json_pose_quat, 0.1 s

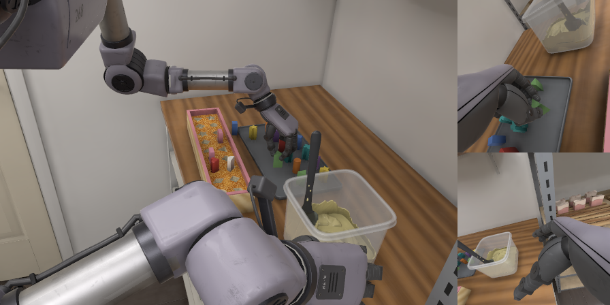R 393 -233 297, 4 73 -68, 99 -12 -7, 96, tips 15 -12 123, 26 105 124, 5 106 125, -16 106 122, -40 102 103. L 437 319 80, 0 0 -100, -86 51 0, 10, tips 15 -33 124, 21 -59 125, 5 -56 125, -11 -40 63, -27 -37 56. Base. Camera 255 -588 698, 4 83 -56, 100 -3 3
{"right": {"position": [0.393, -0.233, 0.297], "rotation": [0.289, -0.696, -0.596, -0.277], "gripper": 0.096, "thumb": [0.015, -0.012, 0.123], "index": [0.026, 0.105, 0.124], "middle": [0.005, 0.106, 0.125], "ring": [-0.016, 0.106, 0.122], "little": [-0.040, 0.102, 0.103]}, "left": {"position": [0.437, 0.319, 0.080], "rotation": [0.001, -0.493, 0.870, 0.002], "gripper": 0.010, "thumb": [0.015, -0.033, 0.124], "index": [0.021, -0.059, 0.125], "middle": [0.005, -0.056, 0.125], "ring": [-0.011, -0.040, 0.063], "little": [-0.027, -0.037, 0.056]}, "base": [0.000, 0.000, 0.000]}

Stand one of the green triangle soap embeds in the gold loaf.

{"right": {"position": [0.393, -0.232, 0.297]}, "left": {"position": [0.408, 0.332, 0.127], "rotation": [0.001, -0.470, 0.883, 0.002], "gripper": 0.000, "thumb": [0.016, -0.041, 0.122], "index": [0.022, -0.055, 0.124], "middle": [0.005, -0.052, 0.123], "ring": [-0.011, -0.040, 0.060], "little": [-0.027, -0.037, 0.054]}}
